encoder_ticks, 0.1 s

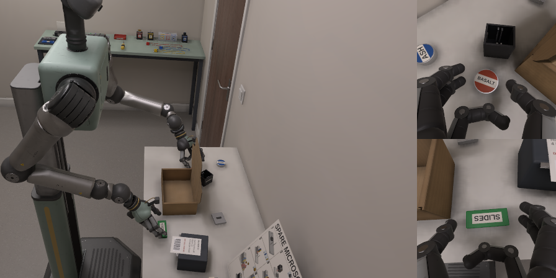R joints -43 -4 0 120 0 -37 84, 351 -219 43, 65 1 -76, 4 -100 2, 103, tips 0 -59 145, 23 61 146, 0 61 146, -23 -22 97. L joints 2 30 -16 92 -46 -26 112, 532 173 48, 46 -48 -74, -75 -66 -4, 67, tips 0 42 145, 23 -43 147, 0 -42 147, -23 22 97. Torso joints 941. Base. Camera 314 -1155 1158, 17 80 -58, 99 -12 12
1559,2005,2047,3416,2047,1626,3006,103,0,-59,145,23,61,146,0,61,146,-23,-22,97,2075,2391,1862,3090,1527,1755,3327,67,0,42,145,23,-43,147,0,-42,147,-23,22,97,941,0,0,2048

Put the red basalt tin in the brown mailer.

1559,2005,2047,3416,2047,1626,3006,102,0,-59,145,23,61,146,0,61,146,-23,-22,97,2082,2378,1851,3056,1545,1765,3300,67,0,42,145,23,-44,147,0,-42,147,-23,21,97,941,0,0,2048
